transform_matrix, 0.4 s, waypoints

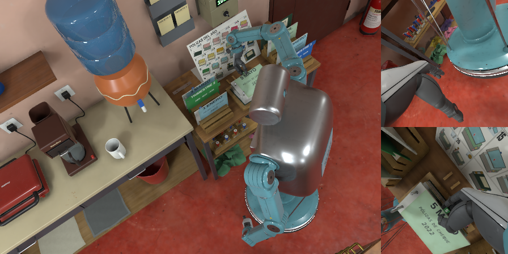R 391 -435 820, -78 46 -43, 44 -7 -89, 13, tips 16 39 119, 21 68 128, 4 65 127. L 104 322 407, -8 12 -99, -57 81 14, 96, tips 15 12 123, 21 -106 124, 4 -106 125. Base. Camera -28 645 2327, 33 -37 -87, -90 -41 -17
right matrix: 0.438 0.445 -0.781 0.391 0.887 -0.074 0.456 -0.435 0.145 -0.893 -0.427 0.820; gripper: 0.013; thumb: 0.016 0.039 0.119; index: 0.021 0.068 0.128; middle: 0.004 0.065 0.127
left matrix: -0.821 -0.565 -0.078 0.104 -0.571 0.813 0.118 0.322 -0.003 0.141 -0.990 0.407; gripper: 0.096; thumb: 0.015 0.012 0.123; index: 0.021 -0.106 0.124; middle: 0.004 -0.106 0.125
base: 0.000 0.000 0.000

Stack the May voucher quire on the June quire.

right matrix: 0.432 0.482 -0.762 0.403 0.891 -0.098 0.443 -0.443 0.139 -0.871 -0.472 0.818; gripper: 0.012; index: 0.021 0.067 0.128; middle: 0.004 0.064 0.126
